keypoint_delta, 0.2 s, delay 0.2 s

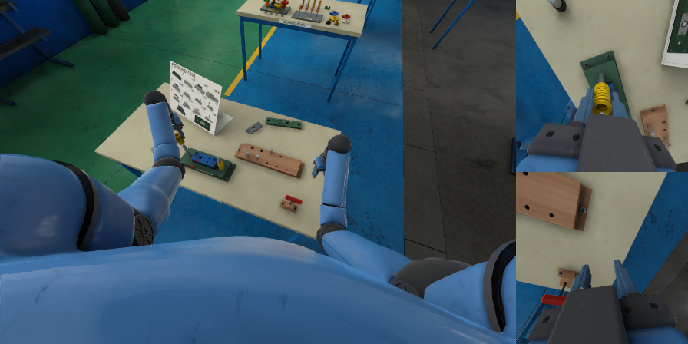R 291 720 374, 0 100 0, 99 0 12, 44. L -402 686 563, 0 100 0, 78 0 62, 31. Base. Camera 875, 0 88 47, 100 0 0

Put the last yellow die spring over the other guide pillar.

R500500500 L502504497496500497505500504 B500500500
